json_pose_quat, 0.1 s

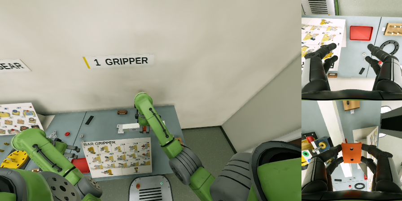R 416 1 1071, -1 -1 -100, -99 14 0, 41, tips 18 -29 145, 18 29 145, -18 29 145, -18 -28 145. L 299 458 1027, 0 0 -100, 0 100 0, 76, tips 18 46 147, 18 -46 146, -18 -46 146, -18 46 146. Base. Camera 110 -5 1680, 65 -6 -76, -9 -100 0
{"right": {"position": [0.416, 0.001, 1.071], "rotation": [0.006, 0.656, -0.755, 0.002], "gripper": 0.041, "thumb": [0.018, -0.029, 0.145], "index": [0.018, 0.029, 0.145], "middle": [-0.018, 0.029, 0.145], "ring": [-0.018, -0.028, 0.145]}, "left": {"position": [0.299, 0.458, 1.027], "rotation": [0.001, 0.001, 1.000, 0.001], "gripper": 0.076, "thumb": [0.018, 0.046, 0.147], "index": [0.018, -0.046, 0.146], "middle": [-0.018, -0.046, 0.146], "ring": [-0.018, 0.046, 0.146]}, "base": [0.000, 0.000, 0.000]}

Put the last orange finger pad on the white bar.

{"right": {"position": [0.426, 0.014, 1.052], "rotation": [-0.003, 0.694, -0.720, 0.003], "gripper": 0.026, "thumb": [0.018, -0.003, 0.136], "index": [0.018, -0.009, 0.129], "middle": [-0.018, -0.009, 0.129], "ring": [-0.018, 0.009, 0.129]}, "left": {"position": [0.299, 0.458, 1.026], "middle": [-0.018, -0.045, 0.146]}}
